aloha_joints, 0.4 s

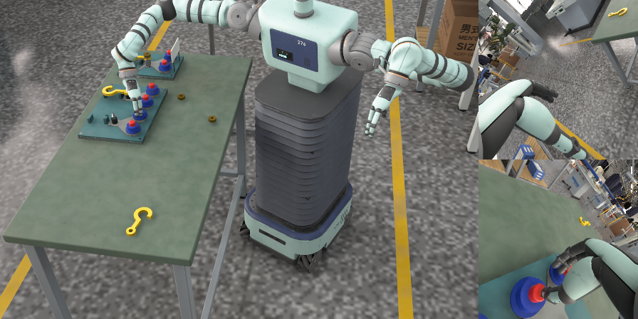R joints 42 88 -37 92 132 -62 -28, 510 -398 875, 0 0 -100, 65 76 0, 32, tips 11 16 105, 17 62 106, 3 61 105. L joints -10 89 56 119 125 -107 61, 389 429 1088, 0 0 -100, -100 0 0, 81, tips 13 10 103, 18 -89 104, 3 -89 105. Torso joints 186. Base. Camera 1575 825 2022, -60 -44 -66, -58 82 -2
[-0.166, 1.555, 0.979, 2.081, 2.178, -1.861, 1.057, 1.00, 0.013, 0.010, 0.103, 0.018, -0.089, 0.104, 0.003, -0.089, 0.105, 0.724, 1.540, -0.641, 1.610, 2.301, -1.074, -0.496, 0.40, 0.011, 0.016, 0.105, 0.017, 0.062, 0.106, 0.003, 0.061, 0.105, 0.186, 0.000, 0.000, 0.000]

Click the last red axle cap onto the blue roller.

[-0.163, 1.571, 0.971, 2.076, 2.178, -1.853, 1.060, 1.00, 0.013, 0.010, 0.103, 0.018, -0.089, 0.104, 0.003, -0.089, 0.105, 0.706, 1.512, -0.647, 1.587, 2.291, -1.055, -0.529, 0.38, 0.013, 0.018, 0.105, 0.017, 0.062, 0.106, 0.004, 0.062, 0.105, 0.184, 0.000, 0.000, 0.000]
